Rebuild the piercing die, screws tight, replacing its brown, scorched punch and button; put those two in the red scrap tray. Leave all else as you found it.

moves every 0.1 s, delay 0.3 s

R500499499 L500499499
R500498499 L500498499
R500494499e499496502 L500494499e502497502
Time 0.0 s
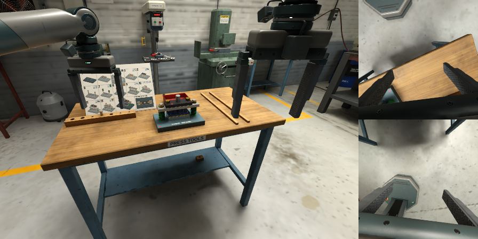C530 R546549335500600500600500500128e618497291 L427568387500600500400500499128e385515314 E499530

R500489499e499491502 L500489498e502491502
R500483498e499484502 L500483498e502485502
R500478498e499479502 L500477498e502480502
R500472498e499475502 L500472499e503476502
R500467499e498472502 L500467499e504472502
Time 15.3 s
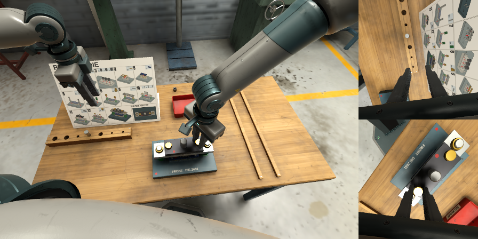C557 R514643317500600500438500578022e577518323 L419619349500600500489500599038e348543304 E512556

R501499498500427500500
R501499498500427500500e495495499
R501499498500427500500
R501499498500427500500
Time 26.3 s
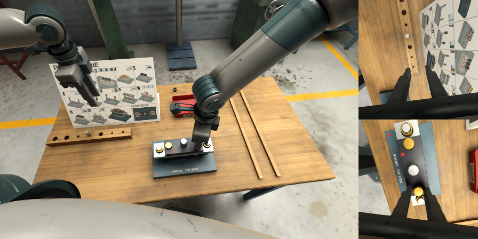C557 R514643317500600500524500597032e574515322 L419619349500600500489500599038e348543304 E512556

R501499499500573500500
R500499499500574500500e503504501
R501500499500573500500
R501500498500573500500e501504501
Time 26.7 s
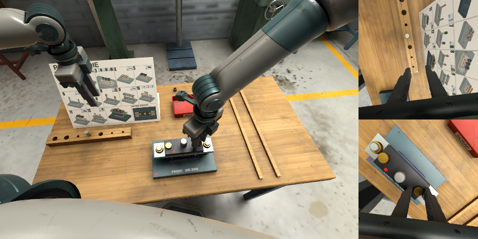C557 R514643317500600500579500561032e575516322 L419619349500600500489500599038e348543304 E512556

R501500498500573500500
R500499498500574500500
R500499498500574500500e503505501
R501500499501574500500
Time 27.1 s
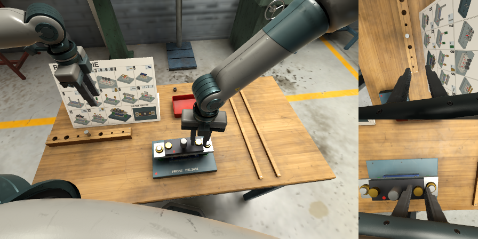C557 R515643317500600500598500483032e576517323 L419619349500600500489500599038e348543304 E512556

R501500499501573500500e502504501
R501500499501573500500
R501499498500573500500e504505501
R501499498500574500500
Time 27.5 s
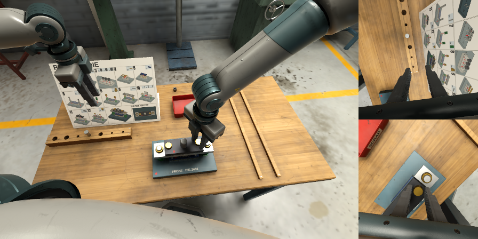C557 R514643317500600500553500415032e577518323 L419619349500600500489500599038e348543304 E512556

R501499499500574500500e503505501
R501500499500574500500
R501500499500574500500e504505501
R501500498501574500500
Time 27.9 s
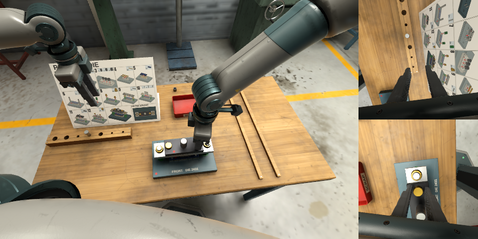C557 R514643317500600500474500403032e578520323 L419619349500600500489500599038e348543304 E512556

R500499499501573500500e503505501
R500499498501573500500
R501499499500573500500e504505500
R501500498500574500500
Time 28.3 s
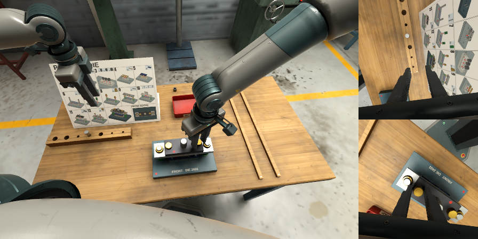C557 R515643317500600500411500454032e580522323 L419619349500600500489500599038e348543304 E512556

R501500499500574500500
R500499498500561500500e503506501
R501499499500539500500
R501499499
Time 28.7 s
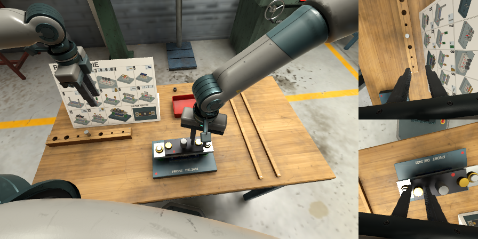C557 R514643317500600500406500534032e581523323 L419619349500600500489500599038e348543304 E512556

hold
hold
hold
R501499499500500500469
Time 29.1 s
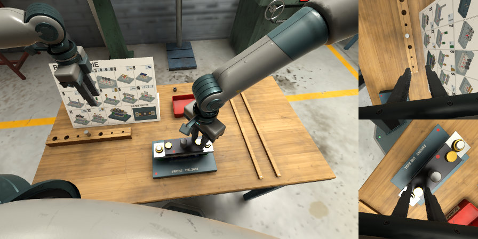C557 R514643317500600500437500578032e582525324 L419619349500600500489500599038e348543304 E512556

hold
hold
hold
R501499499501496500500
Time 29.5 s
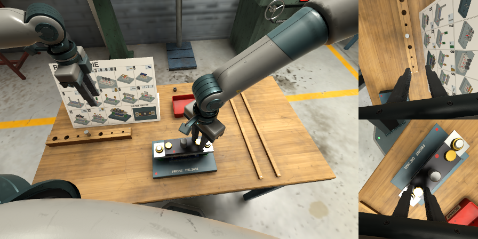C557 R514643317500600500438500579023e582525324 L419619349500600500489500599038e348543304 E512556

R501499499501477500500
R501499499500455500500e497497500
R501499499500437500500
R501499499500430500500e494494500
R501499499500427500500
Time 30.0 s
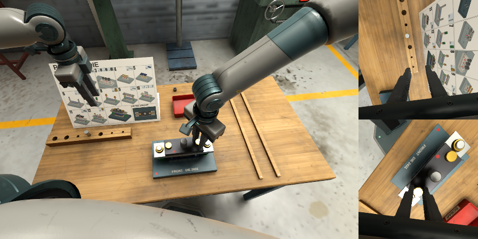C557 R514643317500600500433500575023e582525324 L419619349500600500489500599038e348543304 E512556

R501499499500427500500e494494500
R501499499500426500500e495493499
R501499499500426501500 Le502498502
R501499499500426500500
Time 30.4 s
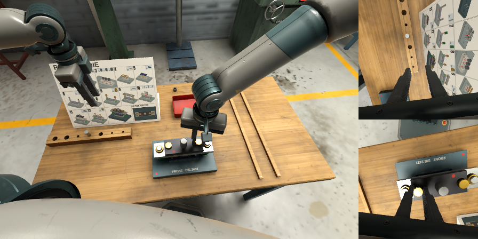C557 R514643317500600500401500511023e581523324 L419619349500600500489500599038e348543304 E512556

R501499499500427500500e496495500
R501499499500427500500
R500499498500427500500e495495500
R500499498500426500500
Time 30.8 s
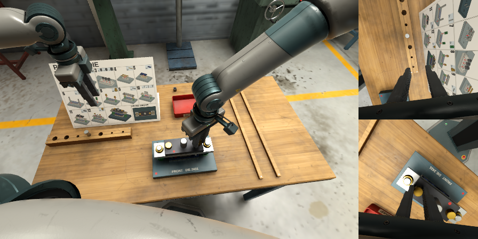C557 R514643317500600500419500442023e579521323 L419619349500600500489500599038e348542304 E512556

R500499498500426500500e495495499
R500499498499426500500
R500499498499426500500e494494499
R501499498499426500500
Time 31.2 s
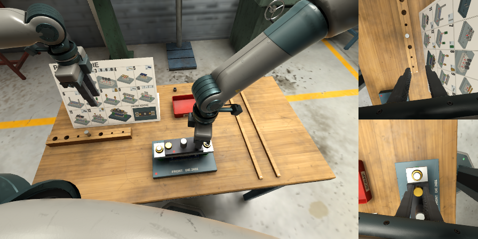C557 R514643317500600500498500400023e578520323 L419619349500600500489500599038e348542304 E512556

R501499498500426500500e496497500
R501499498500427500500
R501499498500427500500e496498500
R501499498500427500500
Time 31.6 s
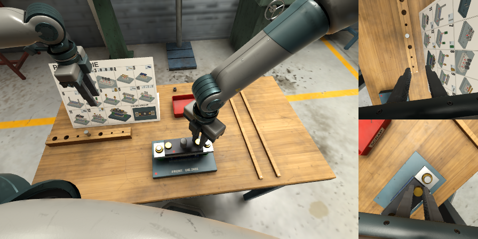C557 R514642317500600500573500431023e576517323 L419619349500600500489500599038e348542304 E512556

R501499498500426499500e495497500
R501499498500426499500e494497500
R501499498500426499500
R501499498500426500500e494496499
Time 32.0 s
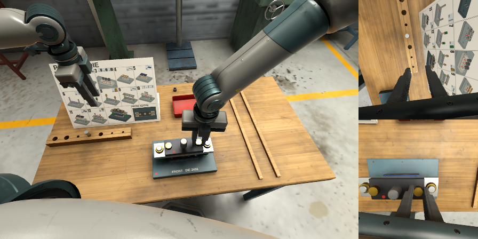C557 R514643317500600500600500507023e576517322 L419619349500600500489500599038e348542304 E512556

R501499498500430500500
R501499498500450500500
R501499498500472500500
hold
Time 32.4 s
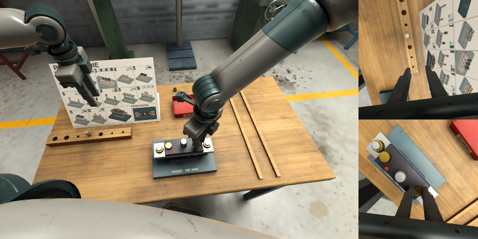C557 R514643317500600500562500578023e575516322 L419619349500600500489500599038e348542304 E512556

hold
hold
hold
R501499498500500500510
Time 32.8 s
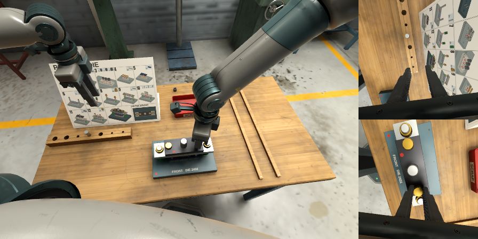C557 R514643317500600500523500597023e575515322 L419619349500600500489500599038e348542304 E512556

R501499498500500500509
hold
hold
R501500500500512500500
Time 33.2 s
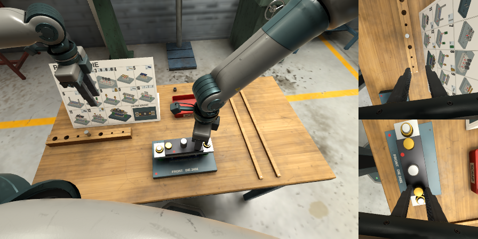C557 R514643316500600500522500597032e574515322 L419619349500600500489500599038e348542304 E512556

R501500499500534500500e500503501
R501500499500555500500
R501499499500568500500e500502500
R501499499500572500500
R501499499500573500500
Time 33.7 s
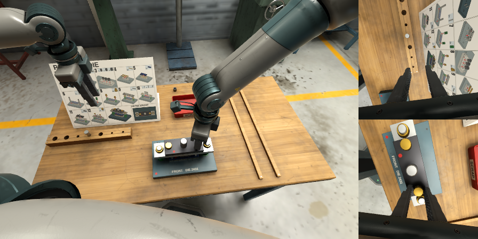C557 R514643317500600500534500594032e575515322 L419619349500600500489500599038e348542304 E512556

R500499498500573500500e502504501
R501500498500574500500
R501500498500574500500
R501500499500574500500e503504501
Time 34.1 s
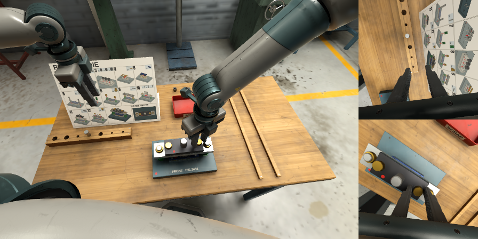C557 R515642317500600500590500543032e575516322 L419619349500600500489500599038e348542304 E512556

R501499499500573500500
R500499499500573500500
R500499498500573500500e503505501
R500500498500574500500
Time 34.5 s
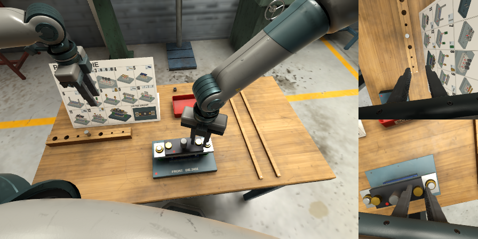C557 R515643317500600500593500463032e577517323 L419619349500600500489500599038e348542304 E512556

R501500499500574500500
R501500499500574500500e503506501
R501499499501573500500
R501499498501573500500
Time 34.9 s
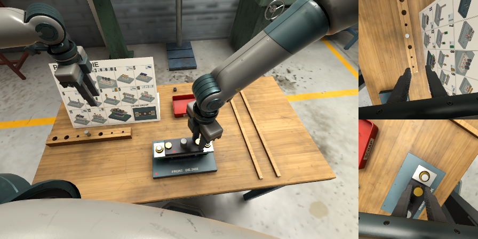C557 R514642317500600500535500406032e577518323 L419619349500600500489500599038e348542304 E512556

R501499498500573500500e503506501
R501500498500574500500
R501500499500574500500e503505501
R501500499500574500500
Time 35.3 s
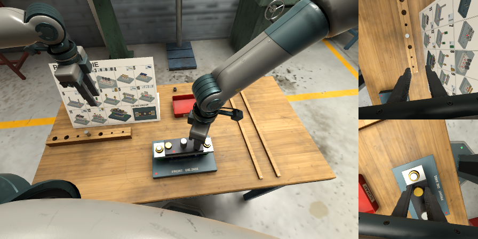C557 R514643317500600500455500411032e579520323 L419619349500600500489500599038e348542304 E512556

R501499499500573500500e503507501
R501499499500573500500
R501499498500561500500e502506501
R500500498500539500500
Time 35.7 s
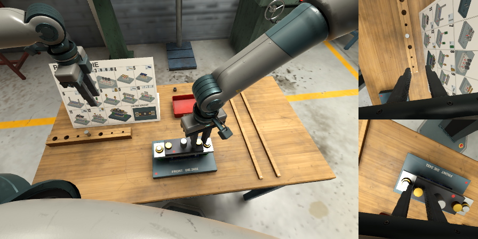C557 R514643317500600500404500473032e580522323 L419619349500600500489500599038e348542304 E512556

hold
hold
R501499499
hold
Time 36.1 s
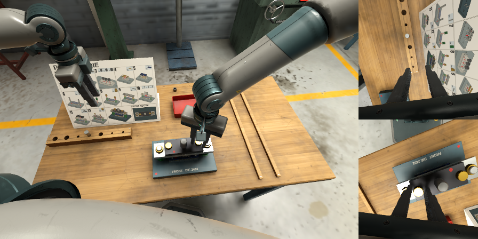C557 R514643317500600500409500542032e582524324 L419619349500600500489500599038e348542304 E512556

R501499499501500500468
hold
hold
R501499499500500500500
R501499499500496500500
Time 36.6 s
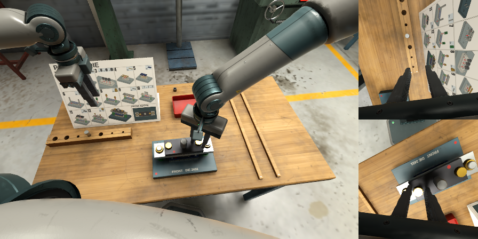C557 R514643317500600500411500546032e582524324 L419619349500600500489500599038e348542304 E512556

R501499499500477500500
R501499499500455500500e496498500
R501499499500438500500
R501499499500430500500e494493499
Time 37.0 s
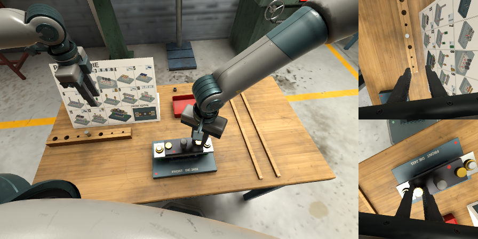C557 R514643317500600500410500545023e582524324 L419619349500600500489500599038e348542304 E512556

R501499499500427500500
R501499498500426500500e494493499
R501499498500426500500
R501499498500427500500e494495500
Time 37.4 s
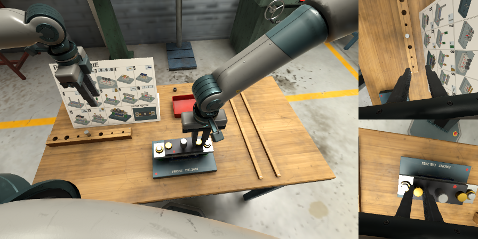C557 R514643317500600500402500480023e581523324 L419619349500600500489500599038e348542304 E512556

R501499498500427500500
R501499498500427500500e495496500
R501499498500426500500e495495499
R501499498500426500500
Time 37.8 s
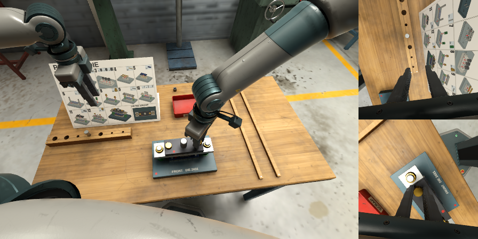C557 R514643317500600500449500414023e579521323 L419619349500600500489500599038e348542304 E512556

R501499498500426500500e495496499
R501499498500427500500
R501499498500427500500e495496500
R501499498500427500500
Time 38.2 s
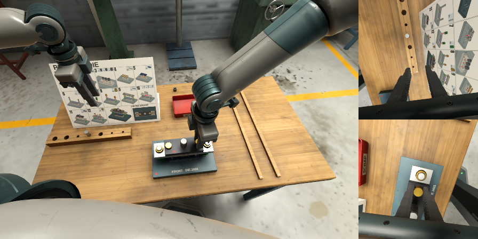C557 R514643317500600500529500404023e578519323 L419619349500600500489500599038e348542304 E512556

R501499498500426500500e496497500
R501499498500426500500
R501499498500426500500e495497499
R501499498500426500500
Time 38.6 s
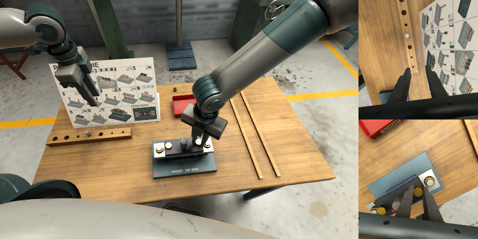C557 R515643317500600500590500456023e577518323 L419619349500600500489500599038e348542304 E512556

R501499498500427500500e495496499
R501499498500427500500
R501499498500427500500
R501499498500430500500e496498500
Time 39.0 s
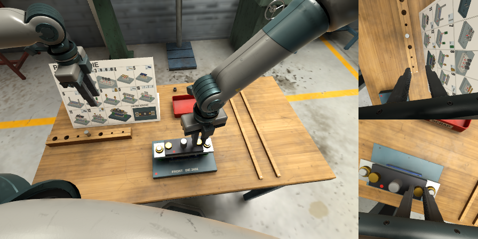C557 R514643317500600500593500537023e575516322 L419619349500600500489500599038e348542304 E512556

R501499498500449500500
R501499498500471500500
hold
hold
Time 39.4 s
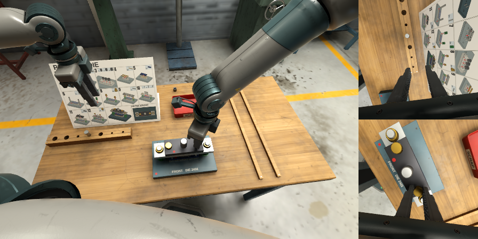C557 R514643317500600500538500593023e575515322 L419619349500600500489500599038e348542304 E512556

hold
hold
R501499498500500500510
R501499498500500500509
hold
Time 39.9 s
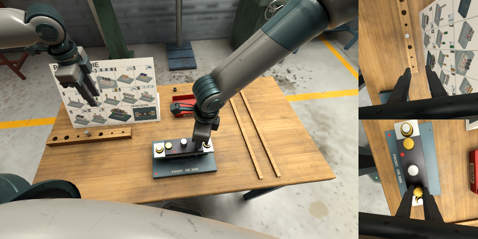C557 R514643317500600500522500598023e574515322 L419619349500600500489500599038e348542304 E512556

hold
R500500500500512500500
R500500499500534500500
R501500499500555500500e501504501
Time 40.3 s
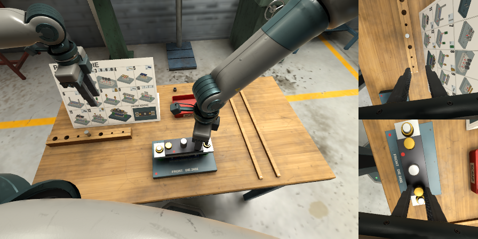C557 R514643316500600500522500598032e574515322 L419619349500600500489500599038e348542304 E512556

R501499499500567500500
R501499499500571500500e501502500
R501499499500572500500
R501500499500572500500
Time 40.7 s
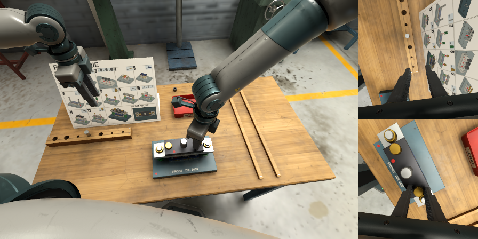C557 R514643317500600500557500582032e575516322 L419619349500600500489500599038e348542304 E512556

R501499498500572500500e503505501
R501500498500572500500
R501499498500572500500e502503501
R501500498500572500500
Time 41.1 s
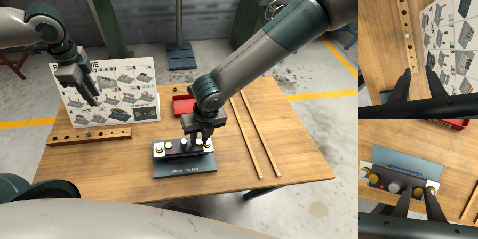C557 R514642317500600500599500516032e575516322 L419619349500600500489500599038e348542304 E512556

R500499499500572500500e502504501
R500500499500572500500
R501499499500572500500
R501500499501572500500e504505501
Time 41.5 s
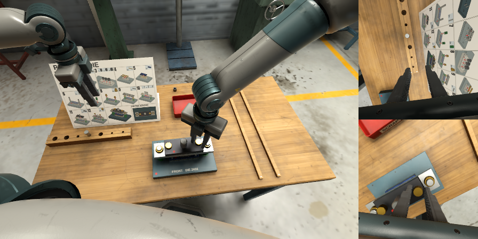C557 R515643317500600500579500439032e576517323 L419619349500600500489500599038e348542304 E512556

R501499499501572500500
R501500498501572500500e502504501
R501499498500572500500
R501500498500572500500e503505501
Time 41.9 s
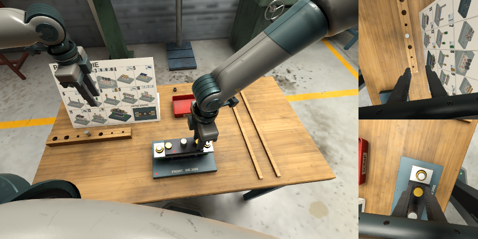C557 R514643317500600500510500401032e578519323 L419619349500600500489500599038e348542304 E512556

R501499499500572500500
R501500499500572500500e503505501
R500499499500572500500
R500499498500572500500e503505501
